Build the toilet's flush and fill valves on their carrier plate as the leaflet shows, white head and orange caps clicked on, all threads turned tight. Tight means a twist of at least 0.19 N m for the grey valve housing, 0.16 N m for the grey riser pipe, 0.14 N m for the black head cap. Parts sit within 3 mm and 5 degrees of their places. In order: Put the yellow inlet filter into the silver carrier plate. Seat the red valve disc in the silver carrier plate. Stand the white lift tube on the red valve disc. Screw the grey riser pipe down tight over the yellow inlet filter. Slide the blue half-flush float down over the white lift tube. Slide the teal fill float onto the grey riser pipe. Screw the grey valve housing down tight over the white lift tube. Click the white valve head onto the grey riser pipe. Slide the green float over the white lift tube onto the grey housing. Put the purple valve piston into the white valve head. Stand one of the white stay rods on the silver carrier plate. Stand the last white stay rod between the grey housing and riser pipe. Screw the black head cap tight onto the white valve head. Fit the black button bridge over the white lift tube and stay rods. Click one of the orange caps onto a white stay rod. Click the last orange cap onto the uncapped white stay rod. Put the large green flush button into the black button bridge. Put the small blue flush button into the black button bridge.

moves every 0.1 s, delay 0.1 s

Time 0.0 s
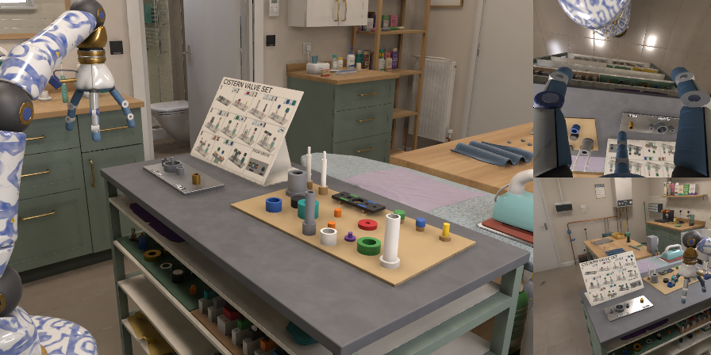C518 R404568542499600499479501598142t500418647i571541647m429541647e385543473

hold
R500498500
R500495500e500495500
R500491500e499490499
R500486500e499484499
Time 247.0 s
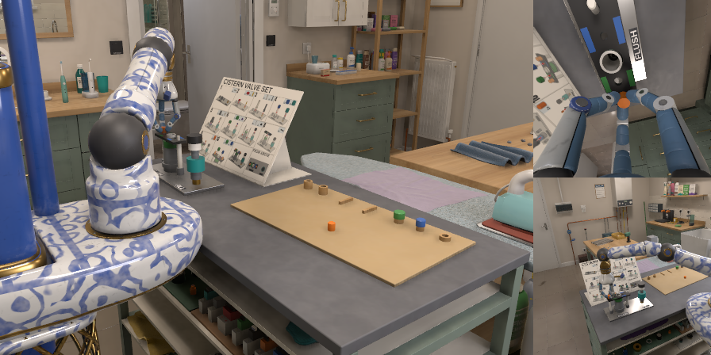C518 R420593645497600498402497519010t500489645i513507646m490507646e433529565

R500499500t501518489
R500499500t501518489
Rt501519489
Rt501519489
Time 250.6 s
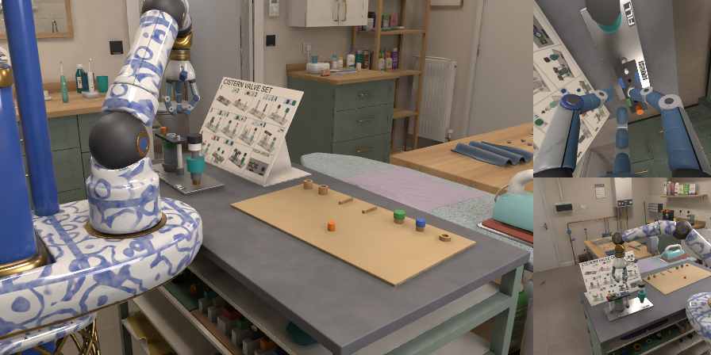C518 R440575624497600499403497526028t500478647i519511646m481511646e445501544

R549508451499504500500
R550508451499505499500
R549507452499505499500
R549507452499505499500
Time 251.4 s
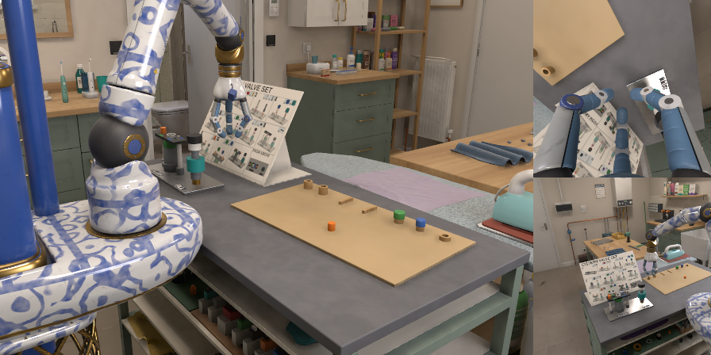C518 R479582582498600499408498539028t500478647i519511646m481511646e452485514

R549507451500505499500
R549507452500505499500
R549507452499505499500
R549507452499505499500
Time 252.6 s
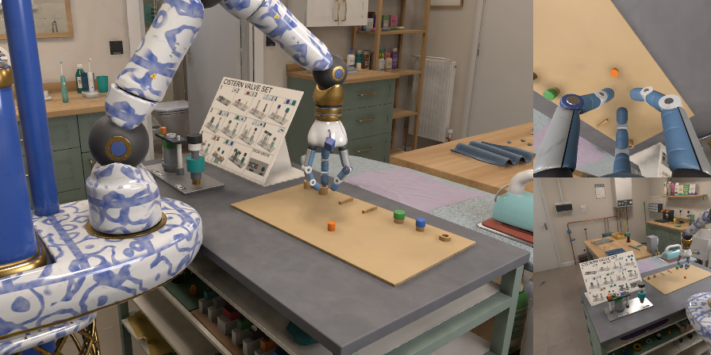C518 R536599523499600500417499556028t500478647i519511646m481511646e473490498

R503526497
R500516500
R500508501
hold
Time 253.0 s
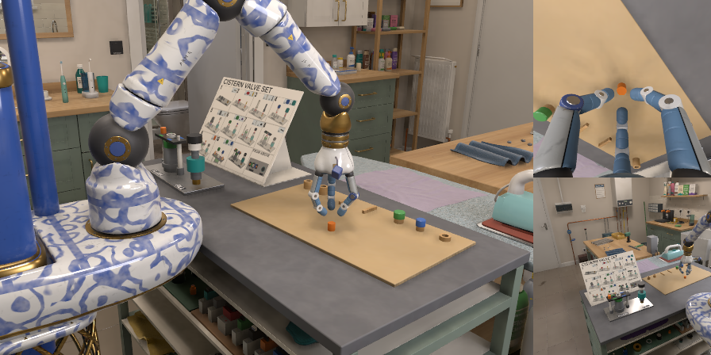C518 R538611520499600500417499555028t500478647i519511646m481511646e480495498

hold
hold
R499508500
R499516500
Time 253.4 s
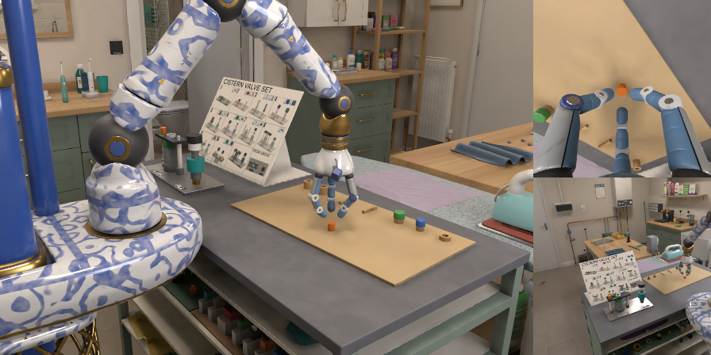C518 R538612520500600500417500555028t500478647i519511646m481511646e481495499

R500517500
R500514500t500503500i498499500m502499500
R500510500t500505500i496498500m503498500
R500506500t500505500m503498500
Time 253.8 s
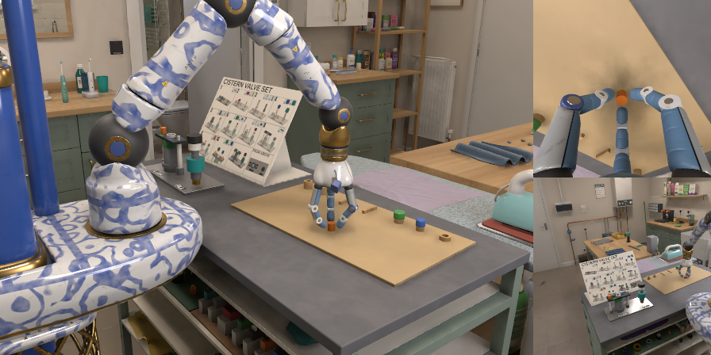C518 R538619520499600500417500555026t500480647i518511646m482510646e484498499

Rt500505500i496498500m504498500
Rt500505500i496498500m504498500
R500500500t500505500i496498500
Rt500505500i496497500m504498500
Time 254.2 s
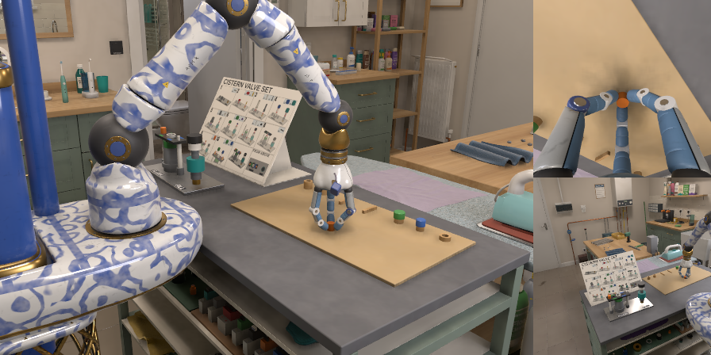C518 R538620520500600500417500555016t500486647i514508647m486508646e485498500

Rt500508496i490494495m510494495
Rt500516490i480488486m520488486
R500498500t500522485i472484478m528484478
R499488501
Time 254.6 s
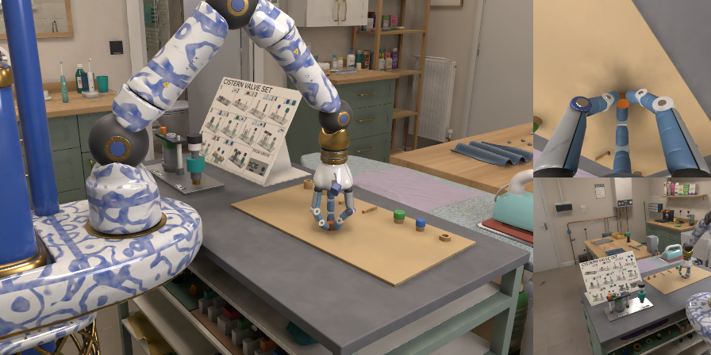C518 R538620520500600500417500555011t500488646i512507646m487507646e485498500

R497476503t500520488i474486481m527485480
R488465510
R478459519
R466462531500498500500
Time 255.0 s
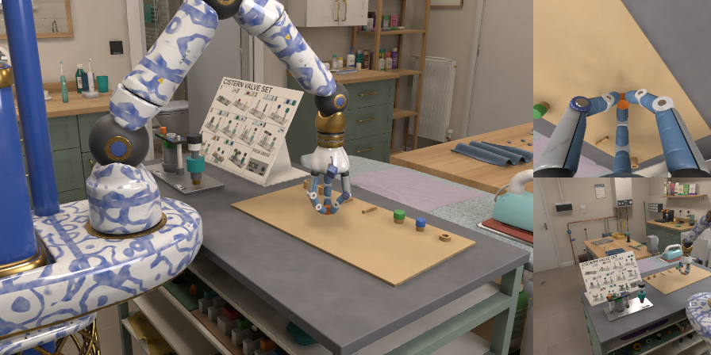C518 R535609523500600500417500555010t500489645i511507645m487508646e479494499

R457469540500497500500
R452476544500497501500
R451482545500496501500
R451484546500496501500
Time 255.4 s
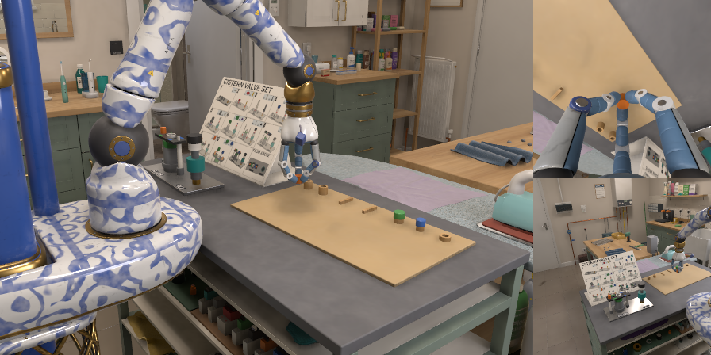C518 R518596540501600500415501552010t500489645i512507645m487508646e465486502

R450484547501495501500
R450484546501495501500
R451484545500495501500
R450484546500495501500
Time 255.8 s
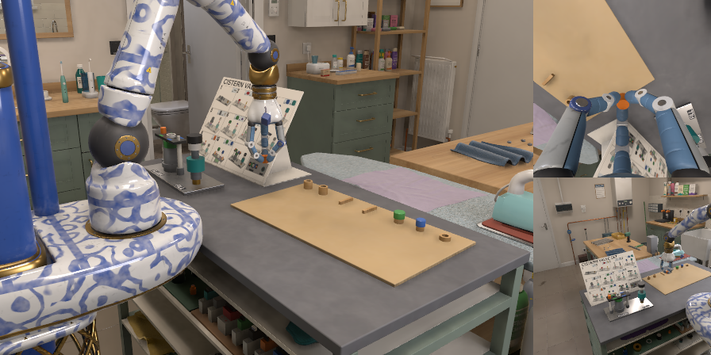C518 R498590560501600500411501546010t500489645i511507645m487508646e455483505

R451484545501495501500
R451484545501495501500
R451484545500495501500i474487481m527484480e491504519
R450484546500496501500
